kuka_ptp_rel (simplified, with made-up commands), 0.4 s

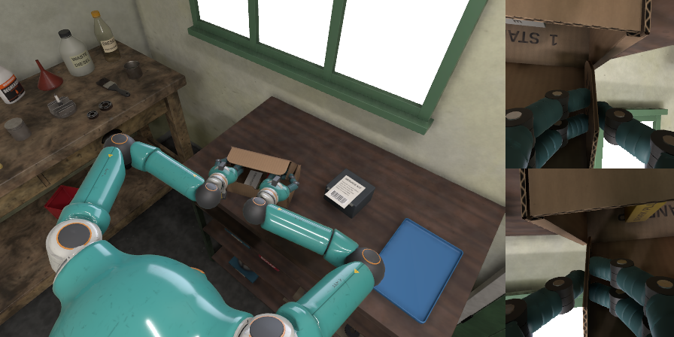R joints 85 45 -63 121 5 -95 -4, 601 -70 931, 93 -3 -38, 3 100 2, 0, tips 0 -9 144, 12 6 146, -12 4 145. L joints 102 53 -84 125 14 -102 18, 587 122 936, 92 18 -36, -20 98 -2, 0, tips 0 8 145, 12 -6 146, -12 -6 145. Torso joints 397. Base. Camera -35 -290 1735, 58 32 -75, 44 -90 -4

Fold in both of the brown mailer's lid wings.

R: PTP_REL {A1 -0.06, A2 0.00, A3 -0.03, A4 -0.07, A5 -0.08, A6 0.08, A7 0.01}
R: GRIP(0.4)
L: PTP_REL {A1 0.04, A2 0.31, A3 0.12, A4 0.43, A5 -0.55, A6 0.09, A7 0.24}
